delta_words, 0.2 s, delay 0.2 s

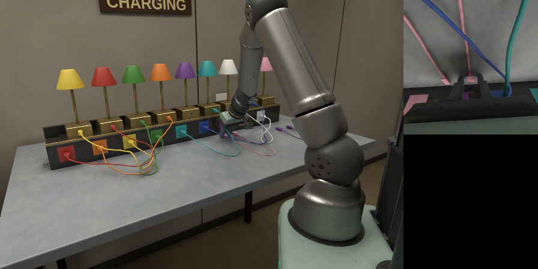R 90 357 1065, -30 83 47, -85 0 -53, 29. Base. Camera 377, -1 32 95, 100 3 0

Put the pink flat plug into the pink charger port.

R right 3 up 2 away 2 close 29 B500500500
